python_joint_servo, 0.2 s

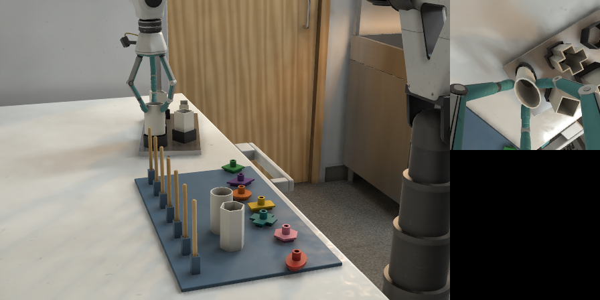R joints 91 69 -98 75 -89 84 -7, 537 -488 988, -1 -1 -100, -97 -23 1, 38, tips 0 -24 199, 23 13 200, -22 14 199. Torso joints 440. Base. Camera 903 1022 1425, -33 -88 -34, -94 35 0
arm.servo_j([1.586, 1.205, -1.706, 1.314, -1.549, 1.459, -0.120])
arm.gripper.move(0.038)
arm.move_thumb(0.000, -0.024, 0.199)
arm.move_index(0.023, 0.013, 0.200)
arm.move_middle(-0.022, 0.014, 0.199)
torso.move(0.440)
base.move(0.000, 0.000, 0.000)

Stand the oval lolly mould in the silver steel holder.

arm.servo_j([1.550, 1.197, -1.713, 1.303, -1.550, 1.417, -0.122])
arm.gripper.move(0.023)
arm.move_thumb(0.000, -0.019, 0.198)
arm.move_index(0.012, 0.007, 0.197)
arm.move_middle(-0.014, 0.011, 0.197)
